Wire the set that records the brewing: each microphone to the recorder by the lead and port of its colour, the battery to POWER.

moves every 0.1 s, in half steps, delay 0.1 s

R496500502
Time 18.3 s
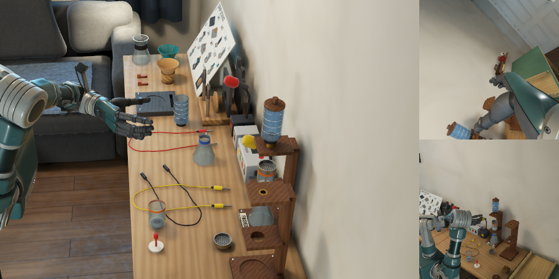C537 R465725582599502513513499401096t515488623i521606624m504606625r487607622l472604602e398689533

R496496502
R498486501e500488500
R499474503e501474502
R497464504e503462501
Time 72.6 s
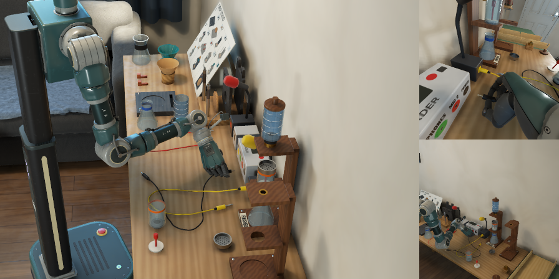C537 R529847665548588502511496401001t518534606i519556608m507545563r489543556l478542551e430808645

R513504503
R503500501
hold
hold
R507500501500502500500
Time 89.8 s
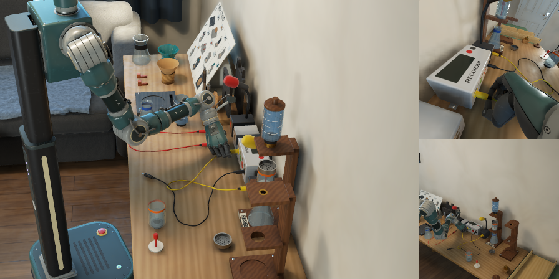C537 R531848695543590500507497400001t517533607i519555609m506544574r490540566l479539560e442804670

Rt502517492i503487490m500500497r500500497l500500497
Rt503523487i504483485l501500497
Rt503518489i504485489m500500497r500500497
R501494502t502514492i503488492m500500497r500500497l501501497
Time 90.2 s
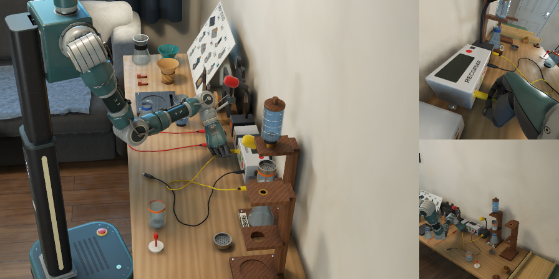C537 R531849695542591500507497400000t517536606i519552607m506544571r490540564l479539557e442804670

R506492504t502513493m500500497
R511492504t502516491i503485490m500500497r500500497
R516492505t503519488i504482487m500500497r500500497l500500498
R520492508t504522486i505480485m500500497l500500498
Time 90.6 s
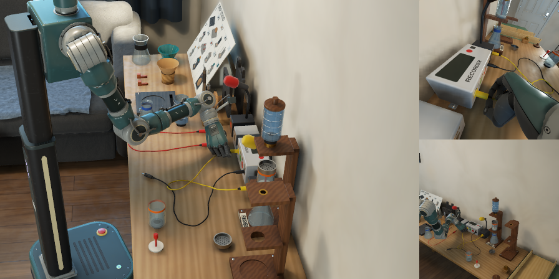C537 R531849695542591500507497400000t517537605i519552607m506544568r491540561l480540554e443804670

R525490510501498497500t505524483i505477482m500500497r499501497
Rt506525481i506475479m500500497l500501499
Rt506526480i506474478m500501498l500501499
R526488507r500501499
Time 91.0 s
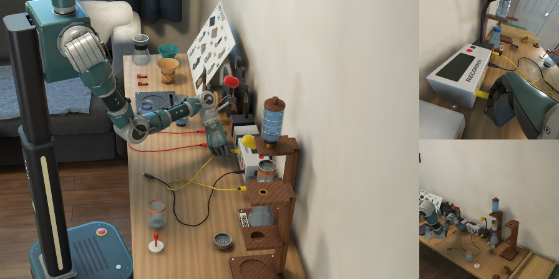C537 R531849696542591499506496400000t516539605i519553607m507544564r490540557l479540552e443803671

R526488507m500501499l500501499
hold
R521488507i507473478r500502499
R513490505
R507490501
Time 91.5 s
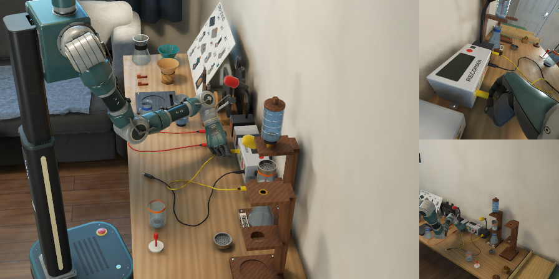C537 R531849696543590499506497400000t516540604i519553607m507545563r490542556l478542551e443803671

R500490500
R499488498t506525481i507474476
R498486501t507526478i507474475
hold
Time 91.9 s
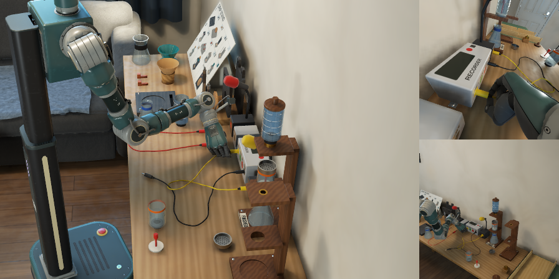C537 R531850696543590500507497400000t516542605i519550607m507545562r490543556l478542551e442804670

R500486500t507526477
hold
Rt506523481i506476478m500500501r500500501
Rt503508493i502492491m500501503r500498503l501498502
Rt501488500i498513499m500499508r500499505l501498505
Rt500482500i497522500r500498505l501498508
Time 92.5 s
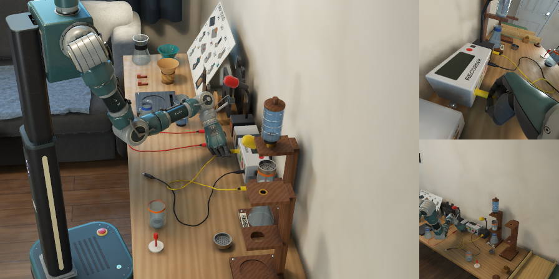C537 R531850696543590500507497400000t516542606i519550608m507545563r490542557l478541551e441804670

Rt501479501i497523500m500500506r500499504l500499506
Rt501485501m500500502r500500502
Rt500494501i499503500m500499504r500500502
Rt500500501i500498500r500500502l500500501
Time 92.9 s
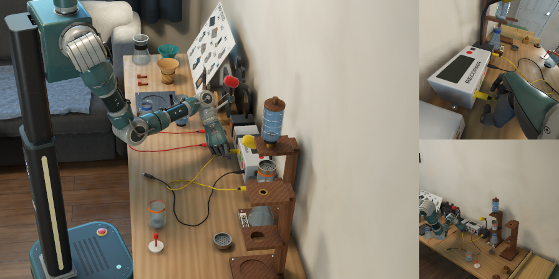C537 R531848696543590500507497400023t517521606i517574607m507545571r490541563l479539559e442804670

R494494501t499502500
R489482501r500500502
R480474510500494500500e492504488
R469476527501482497500
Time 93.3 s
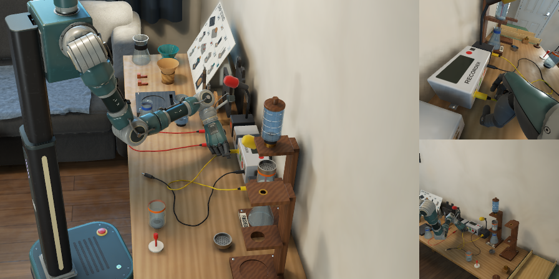C537 R530847696543590500507497400021t516521607i517572608m507543574r490541565l478539560e441804670

R461484544501472497500
R456498555501464497500
R456506560502462495500
R456508560502462495500e485508465
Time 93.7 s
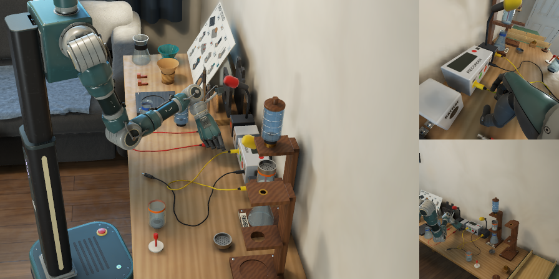C537 R523844704544589509526497403021t516522606i517572608m507543574r490541566l478539560e435806666

R456506560503462496500e509502451
R457508557503462496500e518498451
R457510557503460496500e506498466
R456510560503460496500e496500478
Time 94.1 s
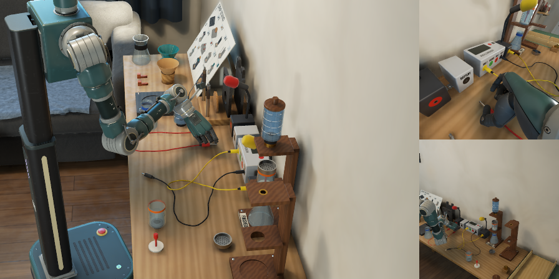C537 R514845717543588522551497414021t516522606i517572608m507543574r490541566l478539560e435807658

R458508559503462496500
R462506554503466496500
R469504542503472496500
R478504529501482497500
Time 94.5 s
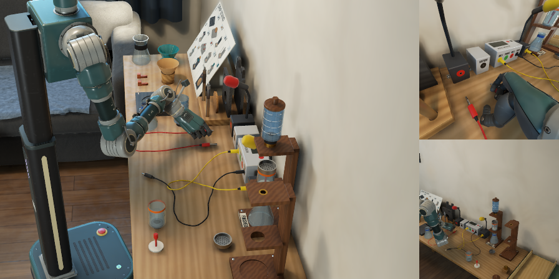C537 R505847730537586535573496431021t516522606i517572608m507543574r490541566l478539560e433807654

R487502515502490499500
hold
hold
hold
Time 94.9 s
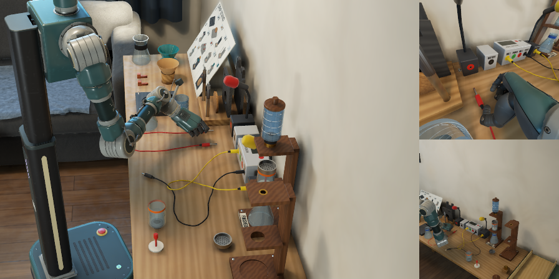C537 R502848734534585539579496439021t516522606i517572608m507543574r490541566l478539560e433808653

R504506509
R511514517
R518526527499498498500
R520534531
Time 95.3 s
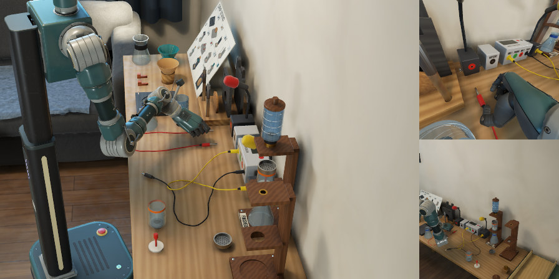C537 R503849735534585539579496439021t516522606i517572608m507543574r490541566l478539560e434807655

R513530522e516496523
R504522509
R500512500
hold
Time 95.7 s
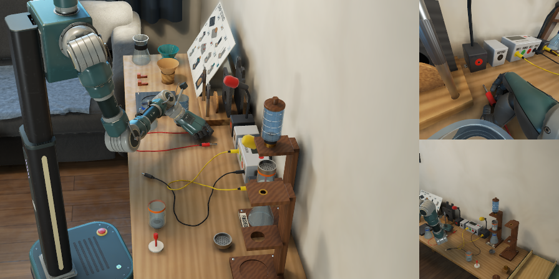C537 R507856740535585539579496439021t516522606i517572608m507543574r490541566l478539560e436807660

hold
hold
R497504499500500500500t500504500i501495500
R497502499
Ri501495500
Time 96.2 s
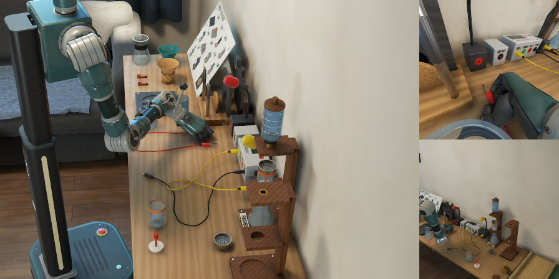C537 R507856740534585540579496439018t517523606i517570608m507543574r490541566l478539560e436807660

Ri500495500
Rt499502501i500495500
Rt499503501i500495500
Rt500504500i501495500
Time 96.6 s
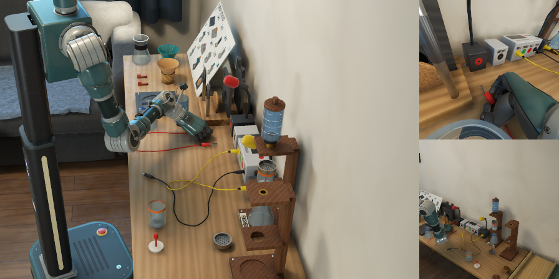C537 R507856740534585540579496439012t518526606i518564608m507543574r490541566l478539560e436807660

Rt500504500i501495500
Rt500504500i501495500
Rt499499500i500499500
Rt500504498i501495497m500500499r500500499l500500499
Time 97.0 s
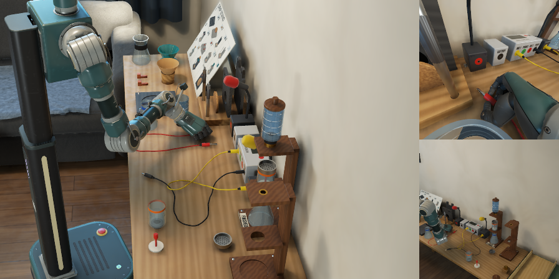C537 R507856740534585540579496439006t518530606i519559608m507543574r490541566l478539560e436807660

Rt500510496i502491494m500500497r500500497l501500497
Rt501515494i503487492
Rt500509496i501491495m500500497r500500497l501501497
R498494501t500509496i502491495m500500497r500500497l501501497
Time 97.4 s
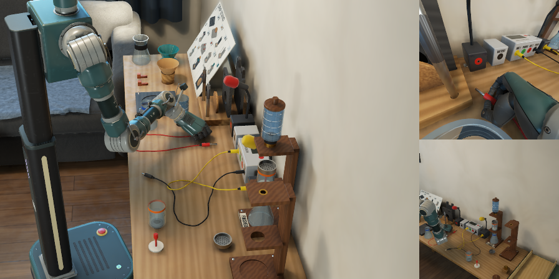C537 R507856740534585539579496439003t519532605i519557607m507544572r491541563l479539557e436807660

R498482501t500510495i502490494m500500497
R499472489504504503500t500506497i502492495m500500497r499500497l500500498
R497470470507512510500t499503498i501493496m500500497r499500497l500500498
R494474456512518516500t499500499i501495497m500500497l500500498e497500468
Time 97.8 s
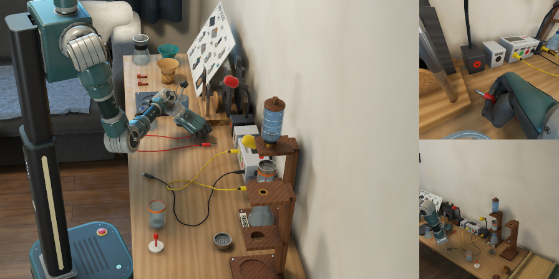C537 R507852738534585540578499437002t518534605i519558607m507544568r490541560l479540554e436807659

R497484453516520519500m500500497r500501498l500501498e510496462
R499490458518522518500m500500497r500501498e511496468
R503492470518524518500l500501499e501500484
R504492480520522517500t501504499i502492497m500501498r500501499l500501499e501500493
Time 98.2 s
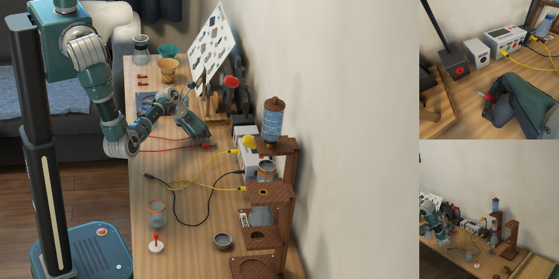C537 R506849729529584545566517427003t518533605i518558607m507544564r490541557l479541552e436807652

R505492488521522516500t501505499e512496492
R507492492520524514500r500502499e515494495
R508490498519524515500
R509492505521522516500e505500511
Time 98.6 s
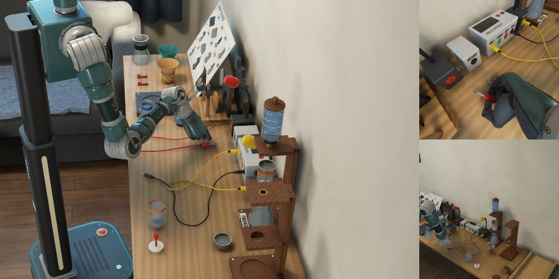C537 R508847726528580553550535421003t518533606i520558608m507545563r490543556l478542551e438806650

R508494512523522515500e514496506
R509494518522522514500e515496513
R511496528521522512500e507498528
R511500539521522512500e502500539
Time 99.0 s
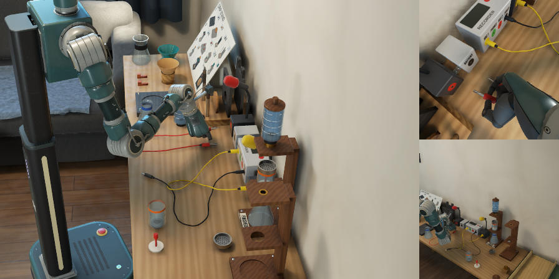C537 R510846730528574561532553422003t518533606i520558608m507545563r490543556l478542551e440806652

R512502547521522510500
R517504539516516505500
R521508521
R516508505503502501500
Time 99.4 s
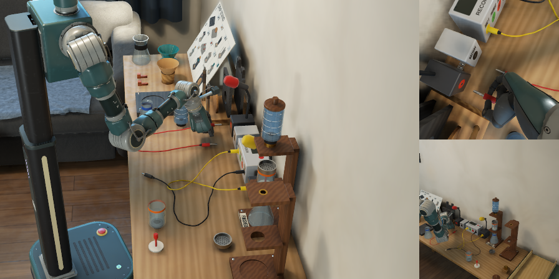C537 R514847738533567567518565426003t518533606i520558608m507545563r490543556l478542551e440805661

R507502501
hold
R498500501
hold
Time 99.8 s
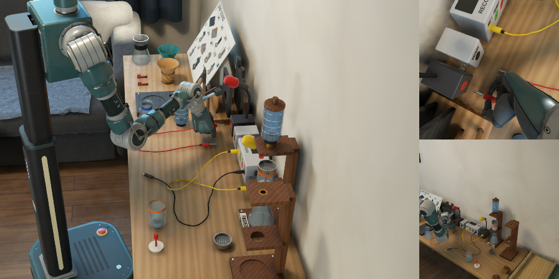C537 R516847739533567567517566426003t518533606i520558608m507545563r490543556l478542551e441805663

hold
hold
R507498501
R517498503
R524498504500502500500
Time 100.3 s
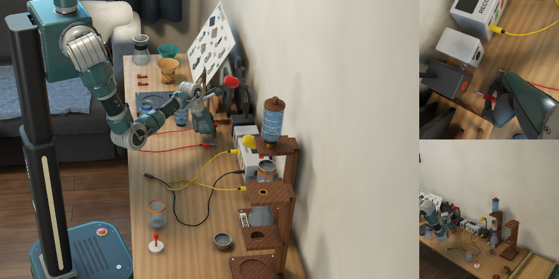C537 R517847739533567567517565426003t518533606i520558608m507545563r490543556l478542551e442805663

R526498503
R521498503
R515500504
R513498503t502505498
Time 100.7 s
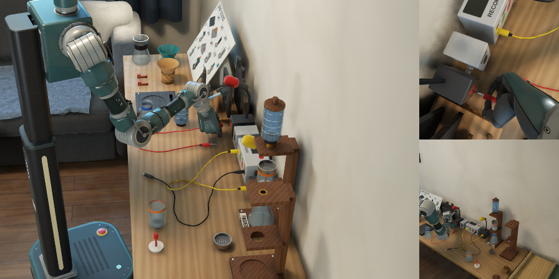C537 R522847739533567567517565426003t518533606i520558608m507545563r490543556l478542551e445803665

R510498502
hold
hold
R498500501
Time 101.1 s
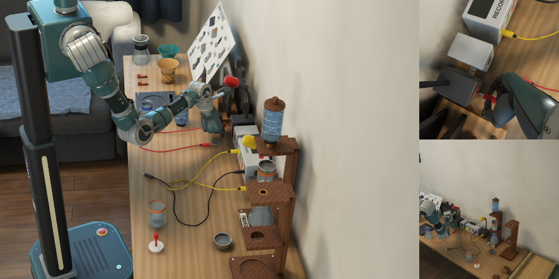C537 R525847740533567567517565426003t518533606i520558608m507545563r490543556l478542551e447803666

hold
hold
R498498501t502506497i501491495
Rt502511494i501487491m500500501r500500501
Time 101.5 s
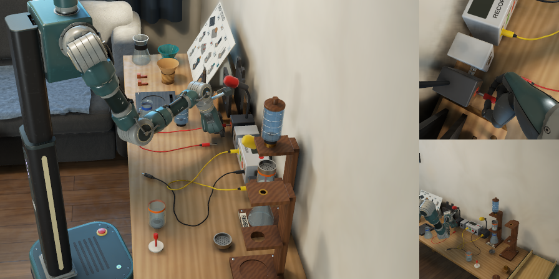C537 R525847740533567567517565426003t518533606i520558608m507545563r490543556l478542551e447803666

Rt502512493i501485490
R500498500t502513494i501484490
R505496502501500497500t502516492i501481487m500500499r499500499
R513496503t502515493
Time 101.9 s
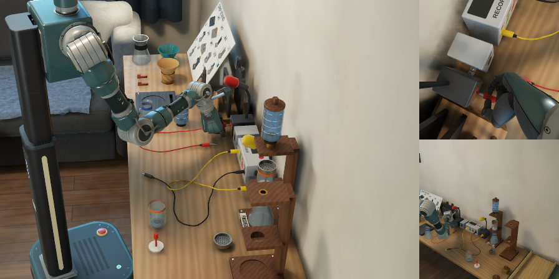C537 R525848740533567567517566426002t519534605i520558608m507545564r490543557l478542551e447802667

R517496503t502513494i503484490
R522494505t503516492i504482488
R525494505t503519490i505480485e524488508
R527494505t504521488i506477483
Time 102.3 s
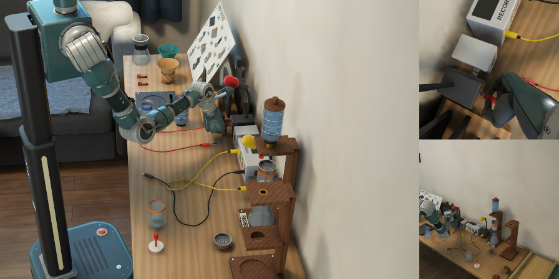C537 R528847740533566567517566426001t518534605i518557608m507545562r489543556l478542551e448802668

R531492505t505524486i507475480
R528492506t505526483i507473477
R520492504t506527482i508472476
Rt505527481i507472476
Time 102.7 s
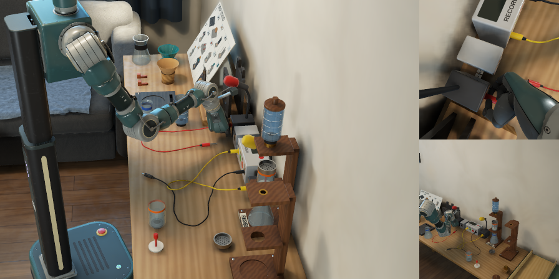C537 R531847741533567567517566426001t517535605i518557608m507545562r489543556l478542551e451800669

hold
hold
R512494501
R506496499
R502498499
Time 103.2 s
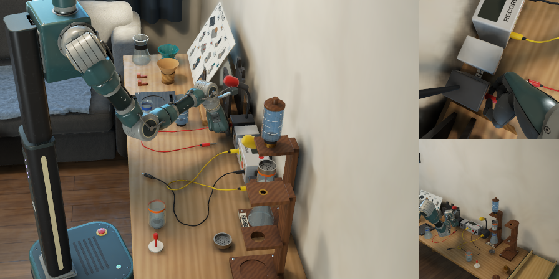C537 R531847741533567567516566426000t517536605i518558608m507545562r489543556l478542551e451800669

R496498497
hold
R499498498500500500500
hold
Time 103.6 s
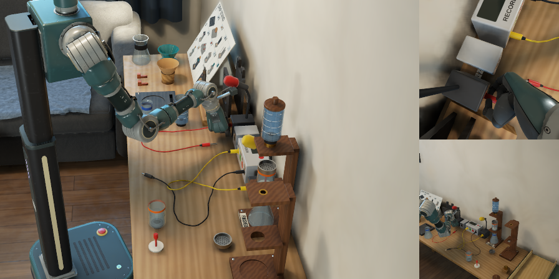C537 R530847741534566567517566426001t518536605i518558608m507545562r489543556l478542551e451800669

R499498498
Rt503521487i505477484
Rt501508496i502491496
Rt500499500i500500501
Rt500499500i500501500
Rt500498500i499501499
Rt500498500i499502499
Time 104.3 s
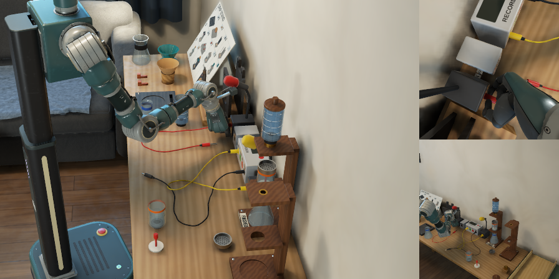C537 R530847740534566567517566427003t517534606i518560609m507545562r489543556l478542551e450801668

Rt500494501i499506499m500500502r500499501l500499501
Rt500490501i499509498m500499506r500499502
Rt500492501i500506499m500498507r500498506l501498505
Rt500498500i500502500m500499507r500499504l501499504
R494498501m500500506l501498504
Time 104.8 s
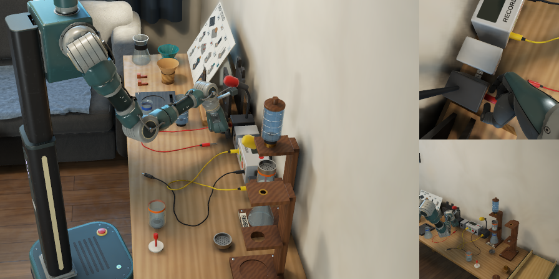C537 R531847740534566567517566427016t517525607i517568607m507544568r490542558l478540553e451801668

R486494503r501498503l501500504
R476490501r501498504
R463482489493498499500
R459478471485498496500m499500501r500500502l500500501
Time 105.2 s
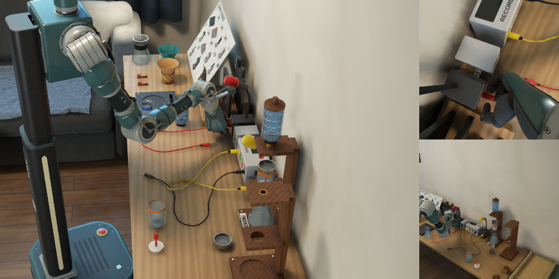C537 R528846740534566567517566427014t517526607i517567608m507543573r490539563l479539558e449801668

R477486449475498495500e499504467
R498498436470496493500m500500501r499501501l500500501
R501504435464496491500
R487506446464496491500r500501501
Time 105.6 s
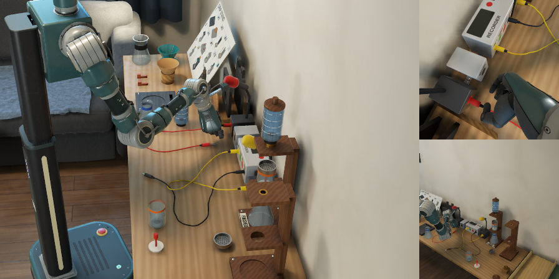C537 R524844730535575556521552417014t517526607i517567608m506543574r490539565l479539559e448803661

R472504456464496491500
R463504460464496491500
R454504469464496491500
R446506476464496491500e488504488
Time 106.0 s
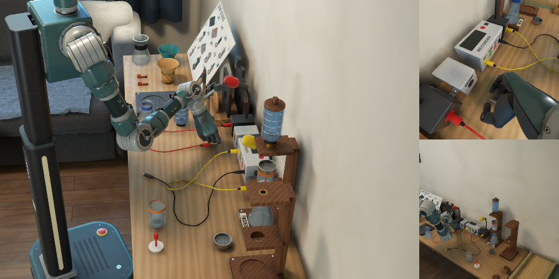C537 R519845719539585536526527407014t517526607i517567608m506543575r490540566l479539560e446803657

R436506487469496491500e484506495
R431506496471496492500e479508502
R441504502479498495500e481508507
R462502503487498495500
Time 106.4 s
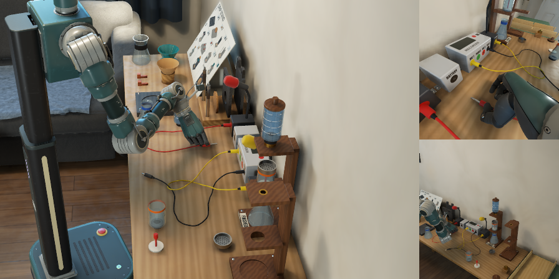C537 R507847714544588517530503405014t517526607i517567608m506543575r490540566l479539560e443805656

R481502503
hold
hold
R508508503
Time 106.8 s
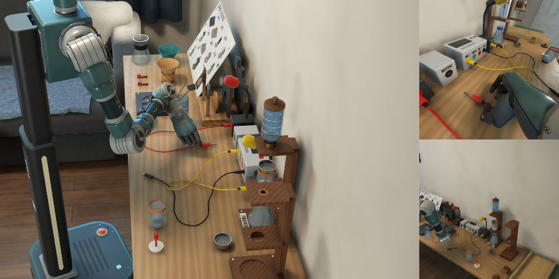C537 R502847714546588512531496405014t517526607i517567608m506543575r490540566l479539560e441806656

R519516506500496500500
R529528510500494500500
R534536510500492500500
R523532506
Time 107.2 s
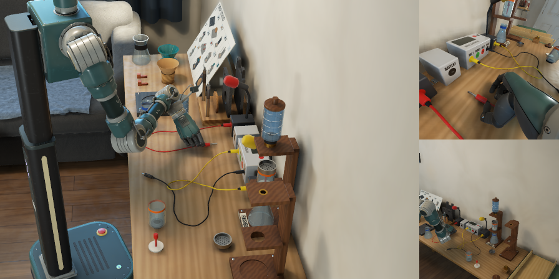C537 R506851715545588513533497406014t517526607i517567608m506543575r490540566l479539560e442805658

R508524503
hold
R498504501
hold
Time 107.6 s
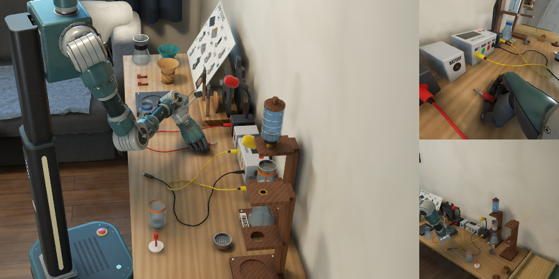C537 R509856716545588514535497407013t518527606i517567608m506543575r490540566l479539560e443805659

hold
Rt499502501i500497500
Rt500504501i501495500
Ri501495500
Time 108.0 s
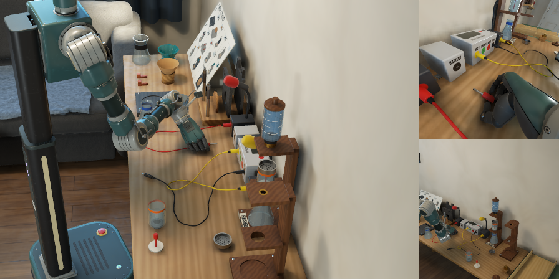C537 R509856717545588514536497407013t518527606i517567608m506543574r490540566l479539560e443805659

R499502498i501495500
Rt499503501i500495500
Rt499502500i500495500
Rt499503500i500495500
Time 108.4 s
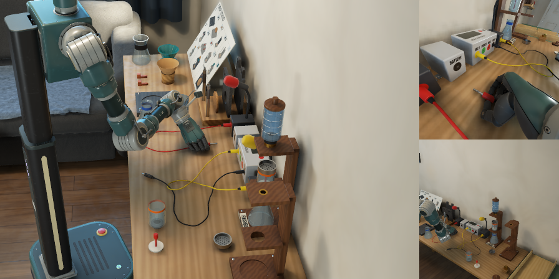C537 R509856717545588514536497407006t518531606i518560608m506543575r490540566l479539560e443805659

Rt499499500i500499499
Rt500505498i501495497m500500498r500500498l500500498
Rt500511495i502490493m500500497r500500497
R497498499t501515493i503486492m500500497l501500497
